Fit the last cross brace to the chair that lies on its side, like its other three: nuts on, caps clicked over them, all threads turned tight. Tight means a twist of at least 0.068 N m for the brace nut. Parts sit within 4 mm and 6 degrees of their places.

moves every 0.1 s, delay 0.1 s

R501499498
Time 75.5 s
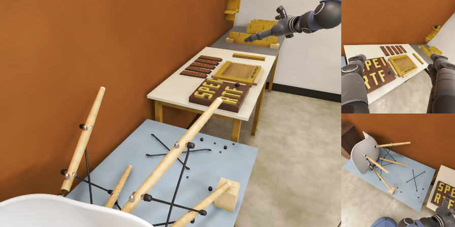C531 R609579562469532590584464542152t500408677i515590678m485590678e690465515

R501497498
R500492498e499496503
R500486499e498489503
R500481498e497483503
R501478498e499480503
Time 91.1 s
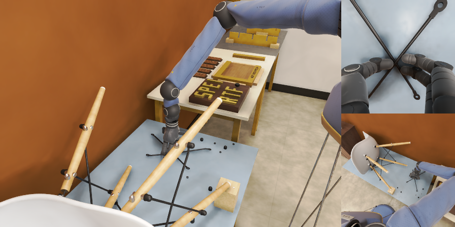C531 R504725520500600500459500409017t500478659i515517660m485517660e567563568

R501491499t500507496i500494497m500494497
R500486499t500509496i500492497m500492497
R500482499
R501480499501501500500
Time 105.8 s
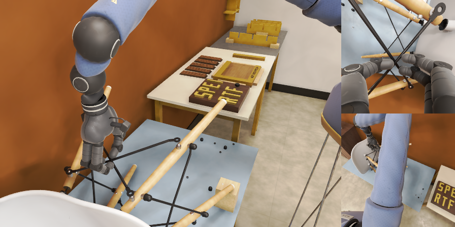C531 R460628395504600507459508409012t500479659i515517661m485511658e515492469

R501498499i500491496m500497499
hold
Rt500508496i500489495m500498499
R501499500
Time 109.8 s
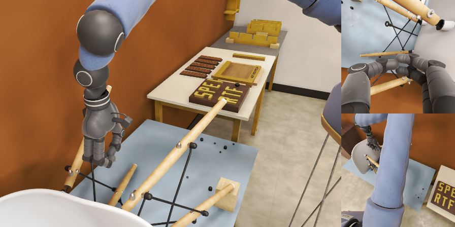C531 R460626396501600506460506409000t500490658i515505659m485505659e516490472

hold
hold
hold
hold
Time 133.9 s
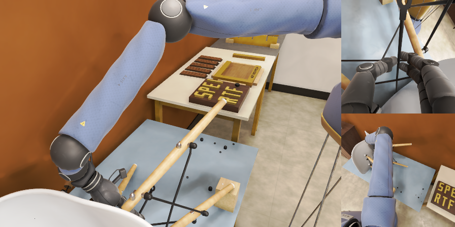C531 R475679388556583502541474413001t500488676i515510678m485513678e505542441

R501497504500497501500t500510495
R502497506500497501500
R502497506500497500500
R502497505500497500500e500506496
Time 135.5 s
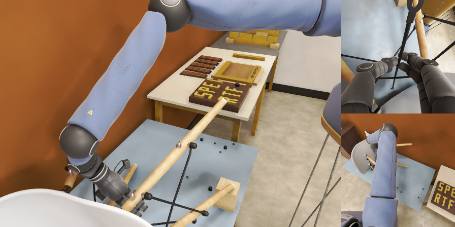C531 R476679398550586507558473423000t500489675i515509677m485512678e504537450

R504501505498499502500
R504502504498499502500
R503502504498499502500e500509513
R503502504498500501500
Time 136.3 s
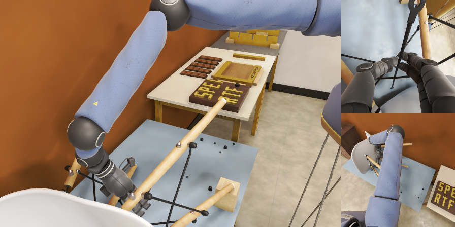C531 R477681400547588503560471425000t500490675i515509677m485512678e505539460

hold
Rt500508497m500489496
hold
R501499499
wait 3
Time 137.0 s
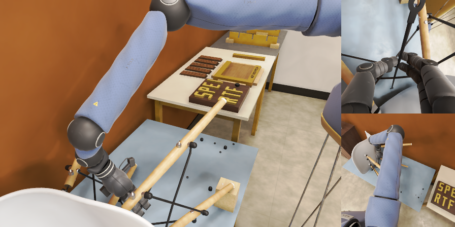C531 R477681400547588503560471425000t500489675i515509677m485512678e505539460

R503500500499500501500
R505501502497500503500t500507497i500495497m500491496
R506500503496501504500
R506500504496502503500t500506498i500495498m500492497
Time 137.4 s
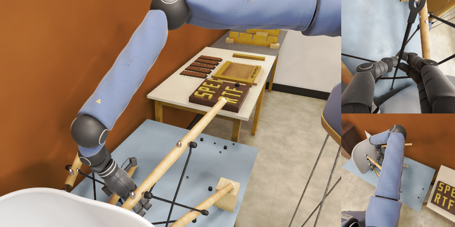C531 R479682401544590500560471426000t500489675i515509677m485512678e505539467

R506501503496502503500
R506502502496501503500
R505502503496501503500
R505502503495501502500
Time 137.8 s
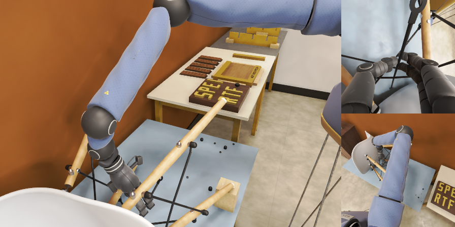C531 R480683402540592494560469426000t500489676i515509677m485512678e506540477

R505502503495502502500
R505503503496502503500
R504502503496501503500
R504502503496501502500
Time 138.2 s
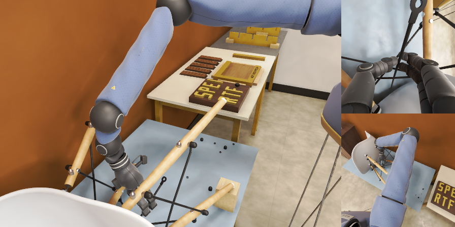C531 R482685404536592488560467427000t500489676i515509678m485511678e508541486

R504502502496501502500
R505503502496501502500
R504504502496501502500
R504504502496502502500
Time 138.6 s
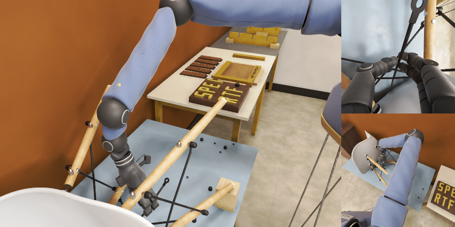C531 R483686405533593481560464429000t500489676i515509678m485511678e510543494

R504504501497502502500
R504504501497501501500
R503504501497501501500
R502504501497501502500
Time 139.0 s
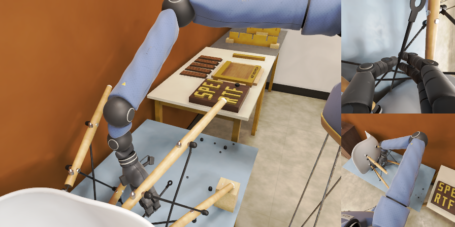C531 R484688405531592477560462429000t500489676i515509678m485511678e512546499

hold
hold
hold
R501500499t500503499i500498499m500496499
Rt500501500i500499500m500499500
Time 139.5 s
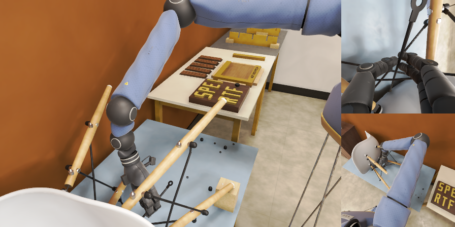C531 R484689406529592475560462429000t500489676i515508677m485511678e513547501

R501500499500500500500t500499500i500502500m500501500
Rt500497500i500503500m500503500
Rt500496500i500505500m500504500
Rt500492500i500509500m500507500
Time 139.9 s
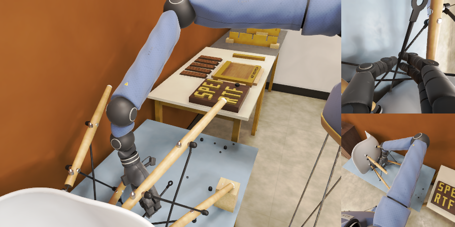C531 R484689405529592475560462430004t500486676i515511677m485514678e513547501

Rt500493500i500509501
Rt500494500
hold
Rm500501500
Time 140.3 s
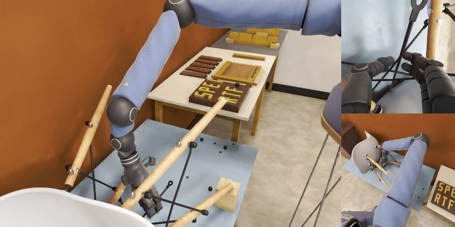C531 R484689405529592475560462429019t500478676i515520678m485520678e513547501

Ri500501500
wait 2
R499500498503500498500
R497501495507500496500
R496500493509499496500
R495500493510499496500
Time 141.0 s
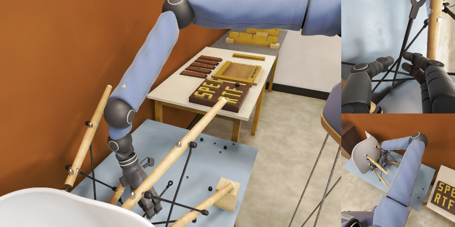C531 R483690404533592480558464427020t500478676i515520678m485520678e510547492

R496500494510499495500
R496501494510499495500
R495500495510499496500
R495500494510499496500
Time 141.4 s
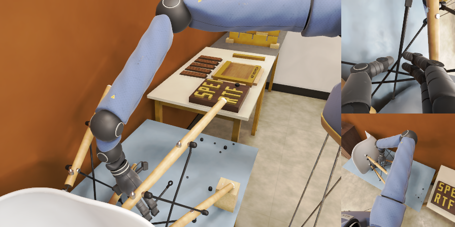C531 R481691403540592493557470424020t500478676i515520678m485520678e506546476

R496500494510499495500
R496501493510498495500
R496501494509496496500
R497500494508496497500
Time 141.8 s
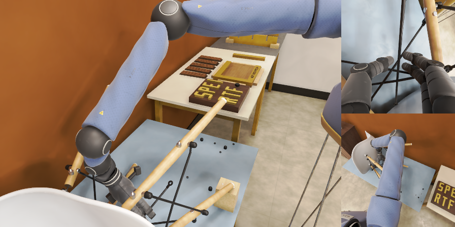C531 R479691401546589506557476421020t500478676i515520678m485520678e504548456

R498499496505498498500
R500499499
hold
hold
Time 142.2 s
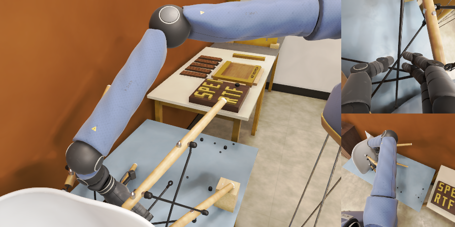C531 R478691400548587512558479421020t500478676i515520678m485520678e504549449

Rt500503500i500496500m500496500
Rt500504500i500495500m500495500
Ri500495500m500495500
Rt500504501i500495500m500495500
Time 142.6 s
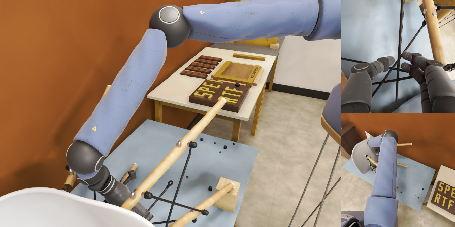C531 R478691400548587512558479421013t500481676i515517678m485517678e504549449

Rt500504501i500495500m500495500
Rt500505500i500495500m500495500
R501499499t500506500i500494500m500494500
Rt500501500i500499500m500499500
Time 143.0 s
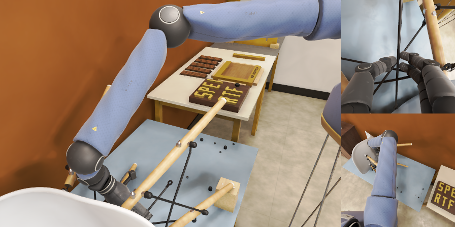C531 R478691400548587512558479421004t500485677i515512678m485512679e504549449

Rt500505497i500497498m500496498
Rt500510495i500493496m500493496
Rt500513494i500491496m500491496
Rt500512495
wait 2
R502498501500495500500t500516493i500488495m500487495
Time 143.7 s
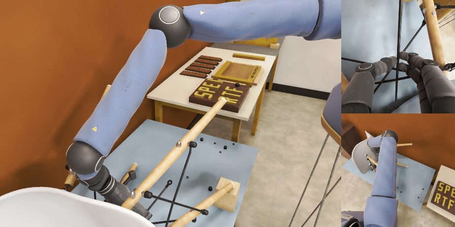C531 R478691400548587512558479422002t500487676i515511678m485511678e504549449

R503497503500491499500t500518491i500486494m500486494
R503496504500489498500t500518491m500486494
R502495504500489498500
R501495504500489499500i500485494
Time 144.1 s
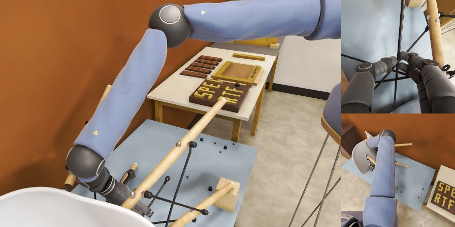C531 R479691402548586519568477431001t500487676i515511678m485511678e505547444

R501494504500489499500
R501494503500489499500
R501494503500489499500
R500494503500489499500
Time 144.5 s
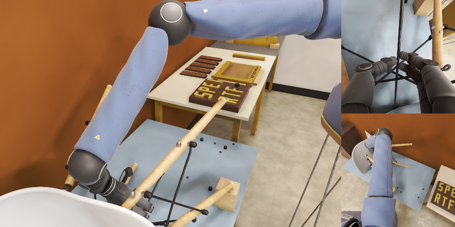C531 R479689404546585526578476442001t500487676i515510678m485511678e505543438

R499494503499489499500
R499494502499489499500
R499494503499489499500
R499493502499489499500
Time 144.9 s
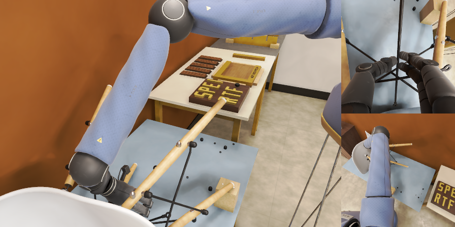C531 R478687405542585532587473458001t500487676i515510678m485511678e506540434

R498493503498489499500
R497493503498489499500
R496492503498489499500
R496492502498489499500e501500495
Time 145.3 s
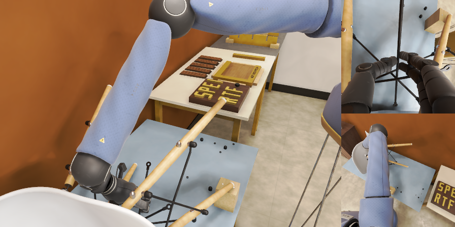C531 R476684407538585536592470473001t500487676i515510678m485511678e506536431

R496493502498490499500e499505502
R498495501498494499500
hold
hold
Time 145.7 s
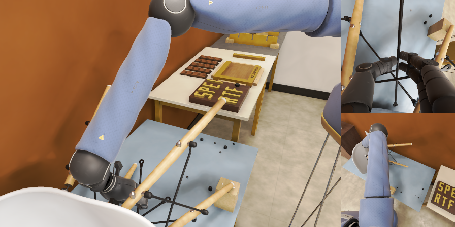C531 R475683408537585537593469481001t500487676i515510678m485511678e506536433

hold
R499497501499499500500
R497496503498497499500
R496495505497496499500
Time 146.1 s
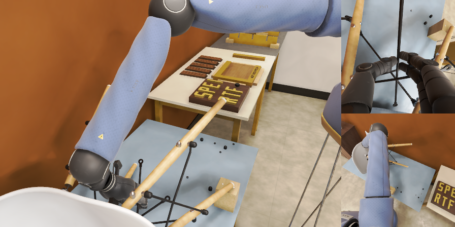C531 R474683408536585537593468483001t500487676i515510678m485511678e506535433

R496494504497496499500
R496494504497497499500i500486494m500485493
R496494503497496499500
R496494504497496499500
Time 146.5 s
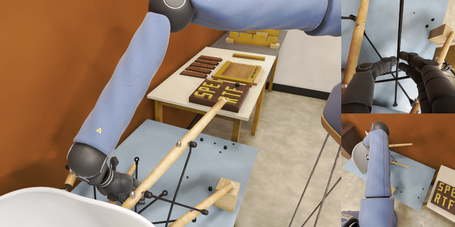C531 R472681410536586535593465490001t500487676i515510678m485511678e506533435

R496494504497496499500
R496495505496496499500
R497495505497497499500e499504507
R497495505497497499500e499509508
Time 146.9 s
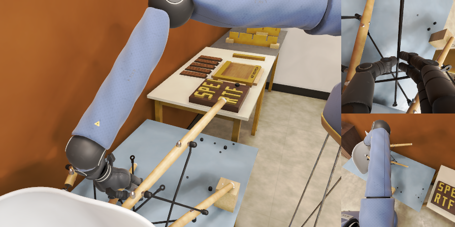C531 R470680413536587533593464496001t500487676i515510678m485511678e505532439

R497496505497496498500e499507507
R497495506497496498500e499505506
R497494506497496499500
R498495506497496499500
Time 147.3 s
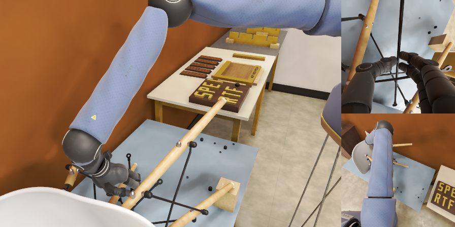C531 R468678415536588532592461503001t500487676i515510678m485511678e505532443

R498496506497496499500
R498495506497497499500
R499495507497497499500
R499495508497496498500
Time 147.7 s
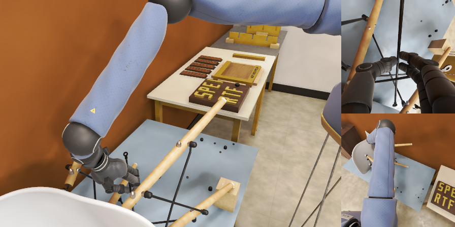C531 R467677418536589530591460510001t500487676i515510678m485511678e505530446

R500495508497496498500e499505510
R501495508496496499500e499507515
R502495509496496499500e500503516
R504494513495495498500e500501517
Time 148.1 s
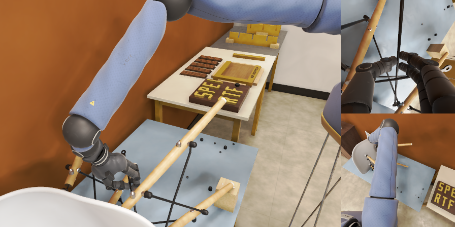C531 R467676422536589527589459517001t500487676i515510678m485511678e505530453

R507491515495495497500e501495521
R510489518494496497500
R513491519495496497500
R512488519496498498500
